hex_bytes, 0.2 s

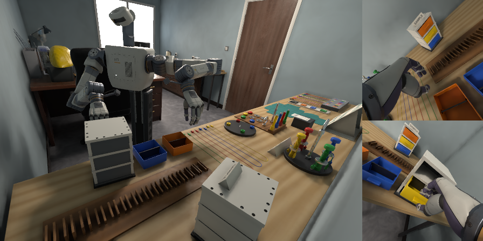R -320 408 662, 15 96 -25, 46 -29 -84, 16, tips 15 30 125, 22 60 125, 5 60 125, -12 70 122, -28 72 109. L 69 333 683, 1 100 -4, -51 4 86, 30, tips 15 -24 124, 23 -69 125, 6 -69 125, -10 -40 66, -21 -39 60. Base. Camera 1314, 4 44 90, 100 -8 0

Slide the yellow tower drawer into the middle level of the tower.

7FF80C807800800800FE0800800800800800800800800800800800800800800800800800800800800800AEE800800800800800800800800800800800800800800800800800800
